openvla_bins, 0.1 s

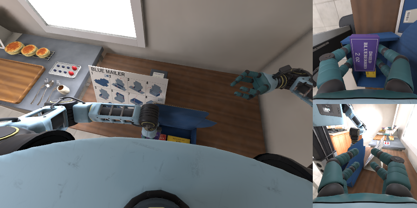R 325 -70 466, -99 13 -1, -12 -91 40, 26, tips 19 -21 131, 19 21 131, -19 21 131, -19 -21 131. L -27 154 600, -1 51 86, 31 -82 49, 49, tips 18 32 131, 19 -33 131, -19 -33 131, -19 32 131. Base. Head 6 66. Camera 1519, 0 -41 -91

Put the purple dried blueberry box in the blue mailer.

128 128 128 128 128 128 59 128 128 128 128 128 128 128 128 128 128 128 128 148 132 128 132 127 124 77 128 128 128 128 128 128 128 128 128 128 128 128 128 128 128 128 128
